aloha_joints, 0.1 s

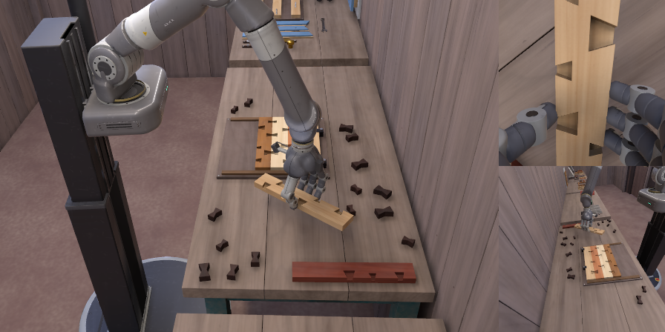R joints 19 49 2 107 -11 28 -69, 554 -151 90, 0 0 -100, 68 74 0, 50, tips 0 -38 175, 30 35 178, 0 36 178, -30 36 178. Torso joints 956. Base. Camera 419 -1309 1077, -1 80 -60, 100 -2 -4
[0.331, 0.849, 0.041, 1.865, -0.190, 0.494, -1.198, 0.33, 0.000, -0.038, 0.175, 0.030, 0.035, 0.178, 0.000, 0.036, 0.178, -0.030, 0.036, 0.178, 0.956, 0.000, 0.000, 0.000]

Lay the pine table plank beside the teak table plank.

[0.301, 0.837, 0.032, 1.898, -0.171, 0.469, -1.151, 0.23, 0.000, -0.018, 0.171, 0.030, 0.024, 0.176, 0.000, 0.024, 0.176, -0.030, 0.025, 0.176, 0.956, 0.000, 0.000, 0.000]
